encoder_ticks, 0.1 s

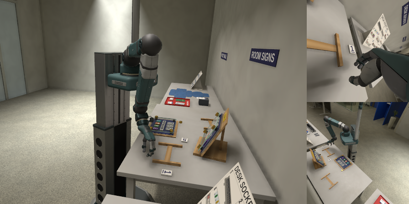R joints 35 70 136 -67 -15, 336 -189 63, -2 -18 -98, 92 -39 5, 36, tips 15 22 124, 24 72 125, 6 73 125. Torso joints 887. Base. Camera 871 -950 606, -53 80 -28, 82 57 5
2450,2849,3593,1284,1874,36,15,22,124,24,72,125,6,73,125,887,0,0,2048

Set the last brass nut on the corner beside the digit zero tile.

2355,2885,3641,1202,1865,36,15,21,124,24,72,125,6,73,125,887,0,0,2048
